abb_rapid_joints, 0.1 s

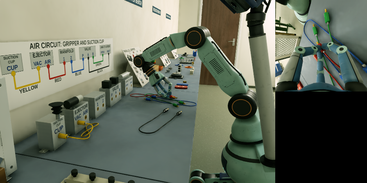R joints 17 19 86 -3 103 -11, 353 -124 39, -67 9 -74, 73 -9 -68, 6, tips 0 -8 142, 12 4 144, -12 3 144. Torso joints 21. Base. Camera 176 1053 371, 28 -92 -26, -96 -29 0
MoveAbsJ [17.1,19.0,86.1,-2.9,103.3,-10.6], vmax, fine, tool0;
g_MoveTo 6.1;
Set_thumb [0.0,-7.8,142.0];
Set_index [12.1,3.5,144.3];
Set_middle [-12.3,3.5,144.1];
Set_torso [20.5];
Set_base [0.0,0.0,0.0];

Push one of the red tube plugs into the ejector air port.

MoveAbsJ [15.0,16.7,83.1,-4.7,107.4,-12.1], vmax, fine, tool0;
g_MoveTo 12.8;
Set_thumb [0.0,6.4,132.8];
Set_index [-15.3,-8.8,124.4];
Set_middle [15.2,-8.6,123.8];
